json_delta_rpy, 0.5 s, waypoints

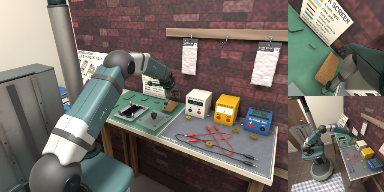R -25 725 38, 1 2 -100, -10 99 2, 96, tips 15 -24 116, 21 118 117, 4 118 118. Base. Camera 431 -137 533, -54 73 -42, 81 58 -4

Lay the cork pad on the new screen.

{"arm": {"position": {"x": -1.3, "y": 0.8, "z": -21.3}, "thumb": {"thumb_x": -0.1, "thumb_y": -0.4, "thumb_z": -0.3}, "index": {"index_x": -0.1, "index_y": -0.3, "index_z": 0.0}, "middle": {"middle_x": 0.1, "middle_y": 0.0, "middle_z": -0.1}}}
